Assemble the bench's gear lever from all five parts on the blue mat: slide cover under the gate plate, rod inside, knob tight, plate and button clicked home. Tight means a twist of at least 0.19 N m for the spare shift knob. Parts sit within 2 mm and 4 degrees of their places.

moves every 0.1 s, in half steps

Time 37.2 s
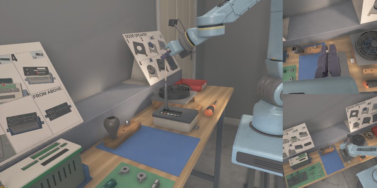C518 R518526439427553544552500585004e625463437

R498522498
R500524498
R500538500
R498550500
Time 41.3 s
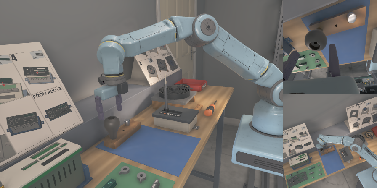C518 R475564406500600500560500580072e551503434

hold
R498516500
R496534498
R494542496
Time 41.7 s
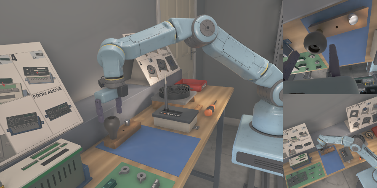C518 R475568406500600500560500580072e550504434

R496540494
R496534494
R496526496
R498514498
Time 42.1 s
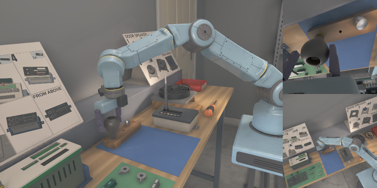C518 R474575405500600500560500580072e548507434

hold
hold
R500500500500500500474
hold
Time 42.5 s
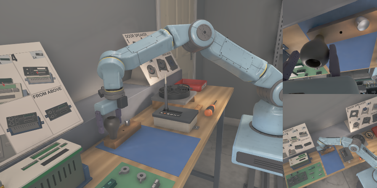C518 R474576405500600500560500580066e548507434

hold
hold
hold
hold
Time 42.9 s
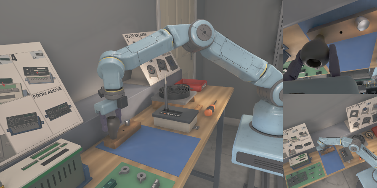C518 R474576405500600500560500580054e548507434

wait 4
R498500502
hold
hold
hold
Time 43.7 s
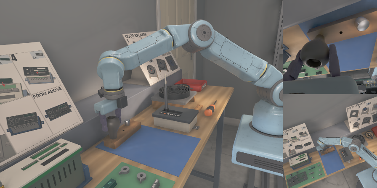C518 R473576405500600500560500580054e548507434

R500484502
R502464502
R510444506502502500500
R519434515502506500500
